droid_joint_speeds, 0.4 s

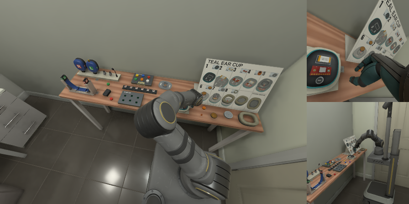R joints -75 50 -72 129 63 18 2, 453 -6 838, 0 0 -100, 77 -64 0, 10, tips 12 23 104, 13 55 106, 5 37 63. Torso joints 515. Base. Camera 9 173 1475, 54 10 -83, 19 -98 0

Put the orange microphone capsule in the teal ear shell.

[0.04, 0.50, -0.16, -0.09, -0.08, 0.46, 0.75, 0.87, 0.000, 0.000, 0.000, 0.000, 0.000, 0.000, 0.000, 0.000, 0.000, 0.003, 0.000, 0.000, 0.000]
